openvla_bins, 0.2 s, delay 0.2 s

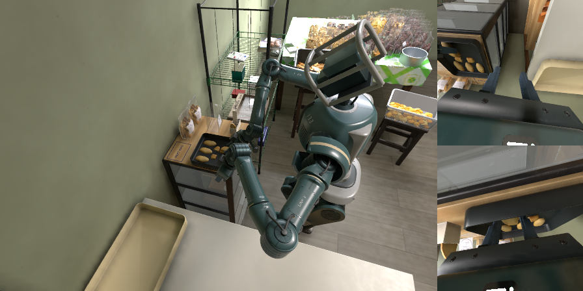R 49 17 1274, -55 41 73, -29 73 -62, 39. L 11 121 1004, -28 47 83, -50 67 -55, 42. Base. Camera 1874, -8 -67 -74

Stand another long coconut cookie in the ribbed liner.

128 128 128 128 128 128 83 128 128 128 128 128 128 97 128 128 128
